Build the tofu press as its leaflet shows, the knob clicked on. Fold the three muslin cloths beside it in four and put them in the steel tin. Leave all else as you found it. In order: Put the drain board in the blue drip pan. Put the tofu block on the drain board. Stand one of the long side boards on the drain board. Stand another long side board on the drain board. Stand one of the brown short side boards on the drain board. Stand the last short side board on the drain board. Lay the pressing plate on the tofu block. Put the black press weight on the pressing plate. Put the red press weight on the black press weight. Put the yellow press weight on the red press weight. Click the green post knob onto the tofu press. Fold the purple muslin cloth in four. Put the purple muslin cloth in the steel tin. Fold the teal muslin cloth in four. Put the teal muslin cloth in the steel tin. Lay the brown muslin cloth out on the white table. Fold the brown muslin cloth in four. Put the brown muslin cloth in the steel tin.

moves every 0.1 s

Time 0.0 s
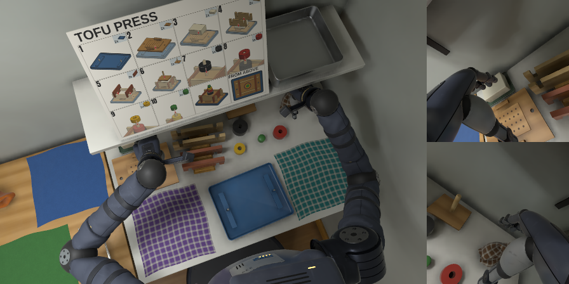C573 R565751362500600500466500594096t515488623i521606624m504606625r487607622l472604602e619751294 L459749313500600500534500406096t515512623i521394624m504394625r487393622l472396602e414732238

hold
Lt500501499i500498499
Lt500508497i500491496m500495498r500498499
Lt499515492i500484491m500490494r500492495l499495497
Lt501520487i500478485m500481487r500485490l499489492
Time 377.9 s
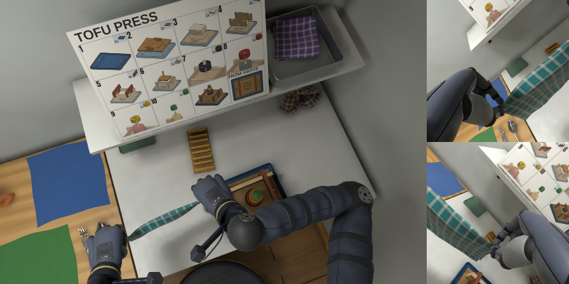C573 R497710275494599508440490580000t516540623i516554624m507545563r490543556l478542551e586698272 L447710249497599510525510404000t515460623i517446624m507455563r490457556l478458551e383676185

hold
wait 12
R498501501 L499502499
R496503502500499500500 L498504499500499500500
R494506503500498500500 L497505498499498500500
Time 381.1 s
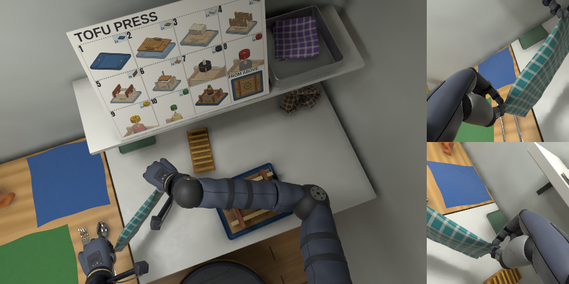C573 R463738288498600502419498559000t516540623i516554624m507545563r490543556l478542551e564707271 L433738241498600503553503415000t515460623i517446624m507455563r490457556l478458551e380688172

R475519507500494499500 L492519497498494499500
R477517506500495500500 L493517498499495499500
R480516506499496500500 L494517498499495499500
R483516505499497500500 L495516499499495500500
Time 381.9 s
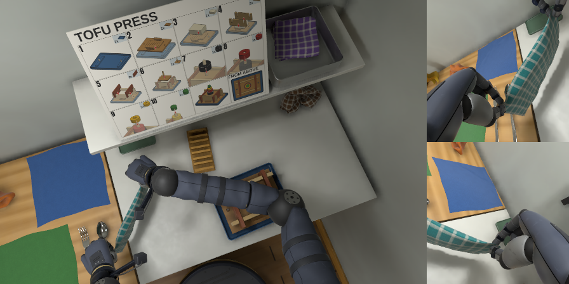C573 R448753293500600500414500551000t516540623i516554624m507545563r490543556l478542551e549711268 L429753241500600500563500423000t515460623i517446624m507455563r490457556l478458551e382695171

R495519505500501500500 L503518503500497500500
R496519506 L504518503500498500500
R497518505500501500500 L505518502500498500500
R499515503501502500500 L506516501500498500500
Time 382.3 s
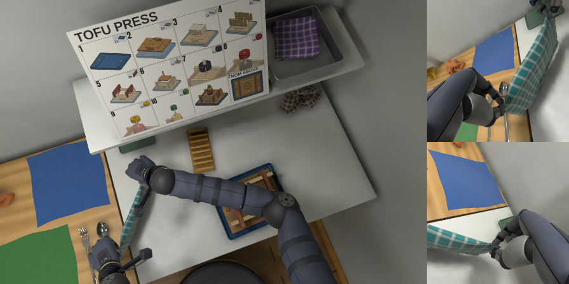C573 R447760295500600500415500552000t516540623i516554624m507545563r490543556l478542551e546712267 L431760242500600500566500425000t515460623i517446624m507455563r490457556l478458551e384699174

R503514501 L507514500500498500500
R507512499500501500500 L509512498
R510511498500502500500 L511510497501499500500
R511510497 L512510497501499501500
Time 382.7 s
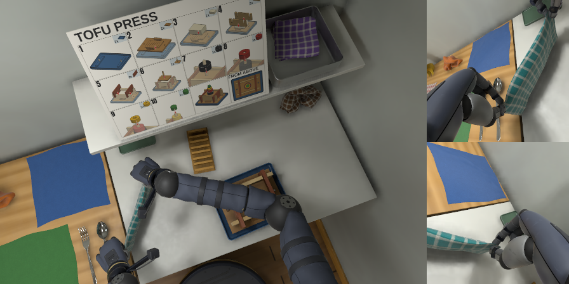C573 R449766295500600500416500555000t516540623i516554624m507545563r490543556l478542551e548715266 L435766241500600500567501426000t515460623i517446624m507455563r490457556l478458551e386703176

R512510497500501500500 L512510497501499501500
R512509497500501500500 L512510496
R512509497500502500500 L512509497500499500500e507507509
R512510496 L512510497
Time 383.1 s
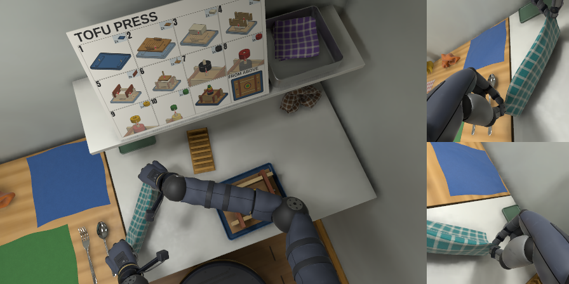C573 R455770293500600500417500556000t516540623i516554624m507545563r490543556l478542551e553718265 L440770240499600501568501427000t515460623i517446624m507455563r490457556l478458551e389707179

R513510497500502500500 L512509497501499500500
R512510497 L513510496
R512510496500501500500 L513510496500499501500
R512510497500502500500 L512510496500498501500
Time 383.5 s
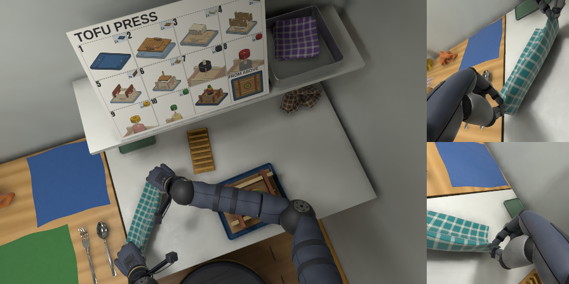C573 R460775292500600500418500558000t516540623i516554624m507545563r490543556l478542551e559720263 L446775238498600501570502428000t515460623i517446624m507455563r490457556l478458551e393712182

R512510497 L512509497
R513509497 L512509497
R512509496500501500500 L512510496500499501500
R512510496500502500500 L512510496501499501500
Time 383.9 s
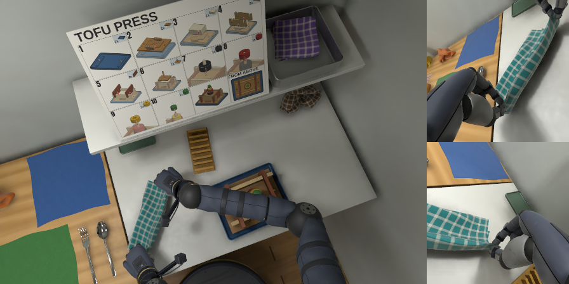C573 R465779291500600500420500560000t516540623i516554624m507545563r490543556l478542551e563723262 L451779237497600502571503429000t515460623i517446624m507455563r490457556l478458551e397717184

R512510497500502500500 L512510497
R512510497 L513510497501499500500
R512510497500502500500e510501498 L513510496e510508507
R512510497 L513510496500499500500
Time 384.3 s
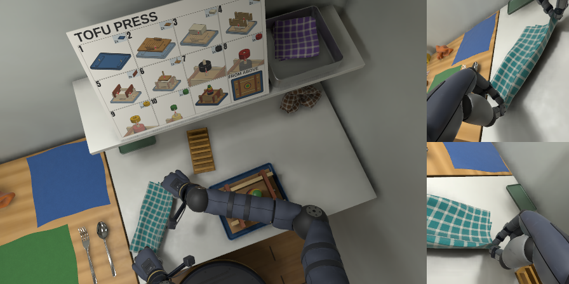C573 R470783290500600500422499562000t516540623i516554624m507545563r490543556l478542551e568724260 L456783235497600503572504430000t515460623i517446624m507455563r490457556l478458551e402721186

R512510496500501500500 L511509497500499501500
R512510496499502499500 L511509497
R510508497 L511508497500499500500
R509507498500501500500 L509507497
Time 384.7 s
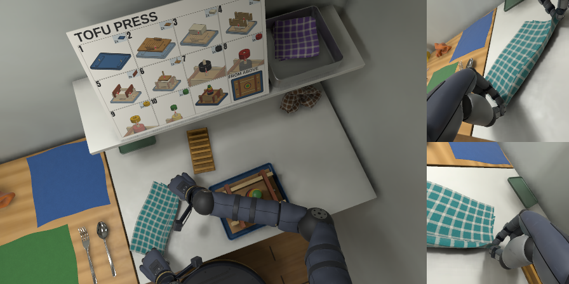C573 R475787288500600500423500564000t516540623i516554624m507545563r490543556l478542551e572726259 L461787234497600503573504431000t515460623i517446624m507455563r490457556l478458551e406725188

R508506498 L507506498501499500500
R505504498 L505505499
R503503499500501500500 L504504499
R502502499
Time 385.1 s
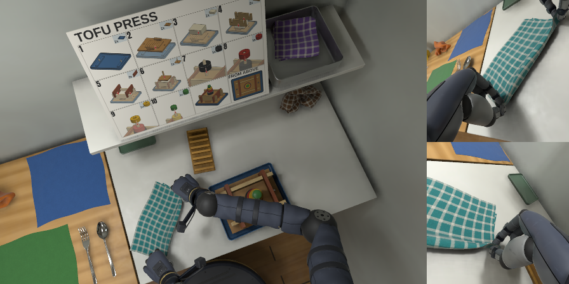C573 R477789288500600500423500564000t516540623i516554624m507545563r490543556l478542551e574726257 L463789234496600504573505432000t515460623i517446624m507455563r490457556l478458551e408727188

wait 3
Rt500507498i501493498m500499501r500500501 Lt501493498i501507498m500500501r500500501
Rt500499500i500500499m500499504r500499502l501499503 Lt501500499i500499500m500502503r500501504l501502503
Rt499491501i499508501m499499508r500499505l501497505 Lt501509501i499491501m499500506r500502509l501502506
Rt499489501i498511501m499499509r500498505l500498504 Lt500511501i498489501m499501506r500501506l501502507
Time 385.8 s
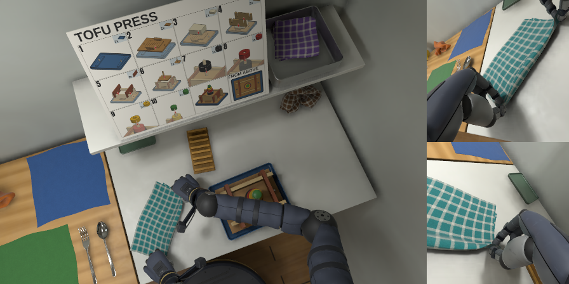C573 R477789288500600500424500564000t516538623i516556624m507544567r490542558l479540554e574727257 L463789234497600504573505432000t515462623i516444624m507457566r490459560l479460554e409727188

Rt500490501 Lt500511501i499490501m500500505l500501505
Rt500495501i499505501m500499504r500500502l500500502 Li499495501m500500502r500500502l500501503
Rm500500502r500500502 Lt500502500m500500502
Rr500500502 Lm500500502
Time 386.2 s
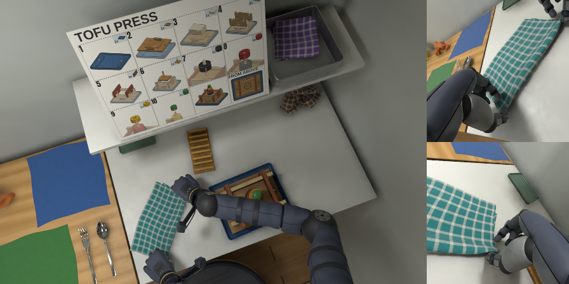C573 R477789288500600500424500564011t515528625i515566626m506543574r490541563l478539557e574727257 L463789234497600504573505432012t515472624i515434626m506456571r490459565l479461559e409727188

Rr500500502l500500502 Lm500500502r500501502
Rr500500502 Lm500500502
Lm500500502
Rr500499501l501500501
Rr500499501
R500498500t500501500i500499500 L500498499
R500495500 L500495499
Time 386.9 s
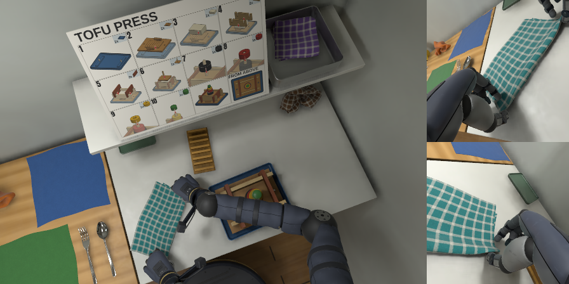C573 R477789287500600500424500564011t515528625i515566626m506544574r490540566l479539559e574727257 L463789234497600504573505432012t515472624i515434626m507457574r490460566l479461559e408727188

R500492500t500499500i500500499 L500492500t500501500i500499500
R500489500 L500489500
R500487500t500497500i500503500 L500487500t500502500i500498500
R501485501 L500486500t500502500
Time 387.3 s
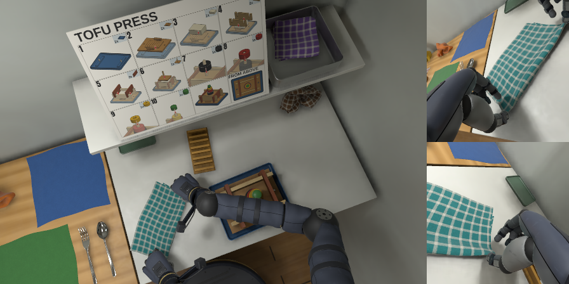C573 R477785287500600500424500564012t515528625i515565625m506544574r490540566l479539559e575725258 L463785234497600504573505432013t515473624i515433626m507457574r490460566l479461559e408726188

R500485500t500498499i500503500 L500486500t500502500i500498500e498495505
R500487500i500502500 L500487500
R500490500t500498500 L500490500t500501500
R500493500 L500493500t500501500
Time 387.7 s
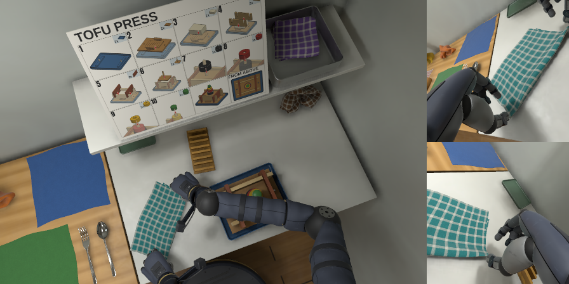C573 R477779288500600500424500564015t515525624i515568625m506544574r490540566l479539559e576724260 L463779234497600504573505432016t515475624i515432626m507457574r490460566l479461559e407724190

R500496500 L500496500
R500498500 L500498500
hold
hold
R499500500500499500500 L499500500
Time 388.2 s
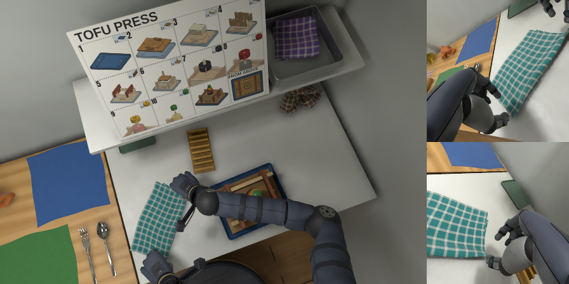C573 R477778288500600500424500564017t515524625i515569625m506544574r490540566l479539559e576723260 L463778234497600504573505432016t515475624i515431626m507457574r490460566l479461559e407724190

R497500500499498500500 L497500501500500499500
R494500499498498500500 L494501503500500497500
R491501499497497500500 L492501505501500496500
R488502499495495500500 L488501507501500495500
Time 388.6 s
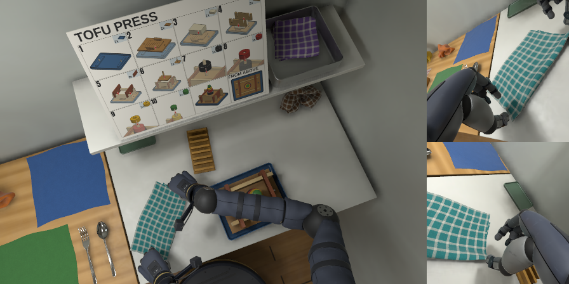C573 R476778287500600498422501562017t515524625i515569625m506544574r490540566l479539559e574723261 L461778235499600504573503432016t515475624i515431626m507457574r490460566l479461559e404723188

R486502499494493499500 L485502508501501493500
R483503499494492499500 L483503510502501492500
R481503499493492500500 L481503511502500491500e480484484
R480503499492492500500 L479503511502500491500
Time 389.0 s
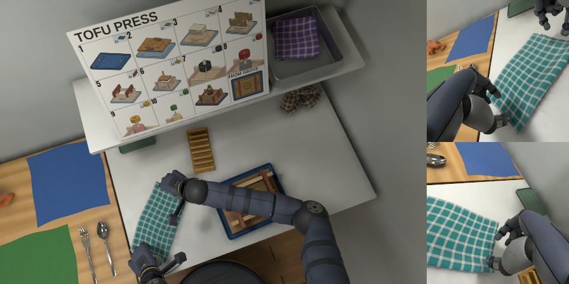C573 R468779287502599488415508552017t515524625i515569625m506544574r490540566l479539559e566721263 L454779239511599506573496431016t515475624i515431626m507457574r490460566l479461559e397717182

R480503499492491500500 L479503511502500491500
R481503498492491499500 L480503511502500490500
R481503498493492499500 L480503512502501490500
R481503499493492500500 L481503511502501491500
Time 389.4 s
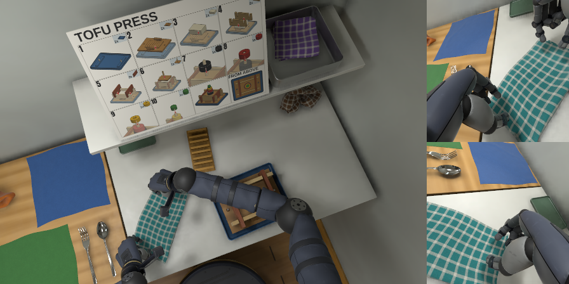C573 R460781285506597476409515539017t515524625i515569625m506544574r490540566l479539559e555719264 L446781244525596509571488431016t515475624i515431626m507457574r490460566l479461559e390712174

R483504499494493500500 L483504509502500492500
R488506500496495500500 L487506507501500495500
R493508500498497500500 L492508504500500497500
R496508500 L496509502
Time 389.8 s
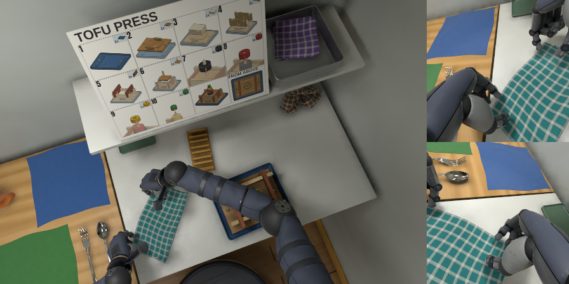C573 R454783285508595470406517530017t515524625i515569625m506544574r490540566l479539559e545718263 L440783248534594510569482430016t515475624i515431626m507457574r490460566l479461559e388709170

R498508501 L498509500
R499507500 L499507500
R499505500 L499505500
R499503501 L500503500
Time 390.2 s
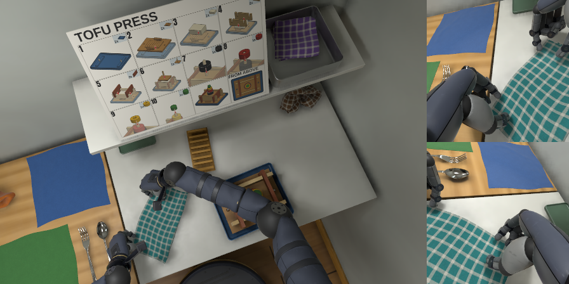C573 R453786285508595470406517530017t515524625i515569625m506544574r490540566l479539559e543719261 L440786248534594510570482430016t515475624i515431626m507457574r490460566l479461559e388710170

R500502501 L500502500
R500501500 L500501500
Le499498502
hold
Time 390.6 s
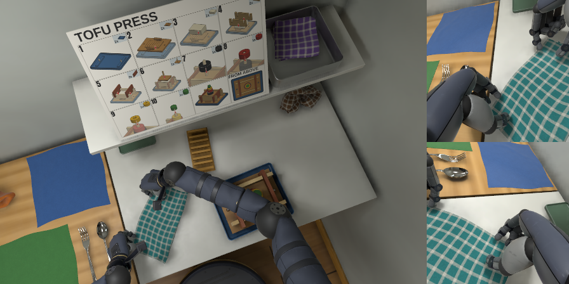C573 R453787285508595470406517531017t515524625i515569625m506544574r490540566l479539559e543719261 L440787248534594510570482430016t515475624i515431626m507457574r490460566l479461559e388710170

hold
R500503500 L500503500
R500507500 L500506500
R500508499 L501508500
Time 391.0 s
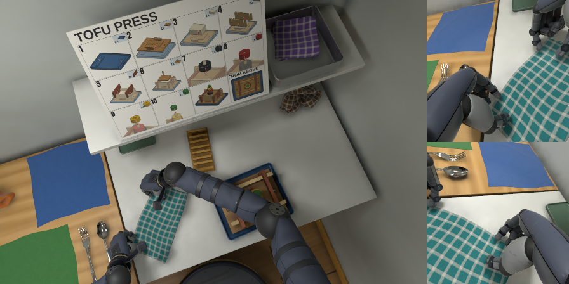C573 R453788285508595471406517530017t515524625i515569625m506544574r490540566l479539559e542720261 L440788248534594510570482430016t515475624i515431626m507457574r490460566l479461559e389711171

R500507499 L500507500
R500505500 L500505500
R501503500 L500503500
R502502500 L502502499i500499500
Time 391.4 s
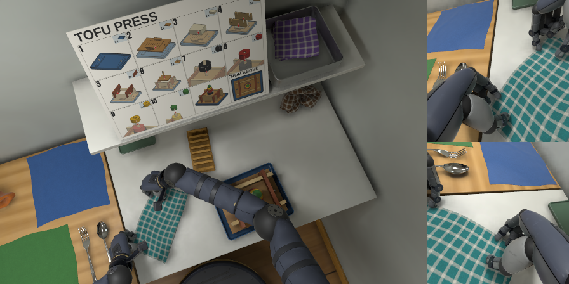C573 R453790285508595470406517530017t515524625i515568625m506544574r490540566l479539559e541720260 L440790248534594510570482430016t515475624i515432626m507457574r490460566l479461559e389712171

R503502500 L503502499
R505501499i499501500 L505502498
R506501499e507499503 L506502498
R506501498i499502500e507499503 L507502498
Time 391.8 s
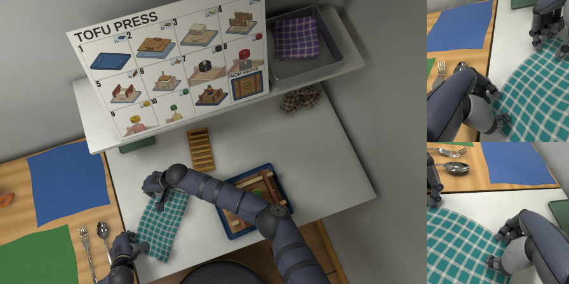C573 R455790285508595471406517531017t515524625i515569625m506544574r490540566l479539559e544721260 L441790248533594510570483430017t515475624i515431625m507457574r490460566l479461559e390713171

R507502498 L506502497i499499500
R506502499 L506502497
R504502499 L505502498
hold
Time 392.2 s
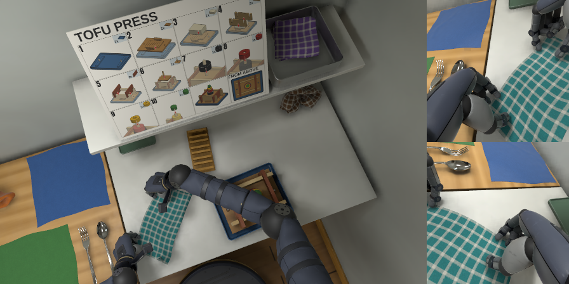C573 R457790284507595471406517531018t515524625i515569625m506544574r490540566l479539559e546721261 L443790247533594510570483430017t515475624i515430625m507457574r490460566l479461559e390713171

R502502500
hold
Ri500501501
hold
L501502499
R503502499 L503502498
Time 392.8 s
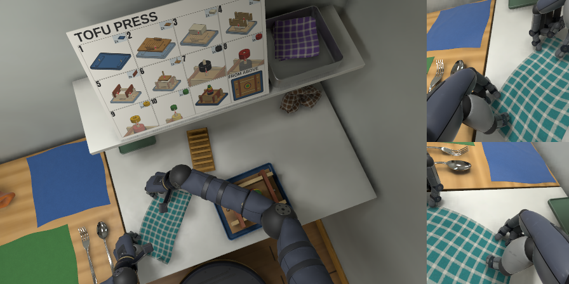C573 R457790284507595471406517531017t515524625i515569626m506544574r490540566l479539559e547721261 L443790247533594510570483430017t515475624i515431625m507457574r490460566l479461559e390713171

R505502498 L505502498
R506502498 L506502498
R505502499 L505502498
R504502499 Li501500500
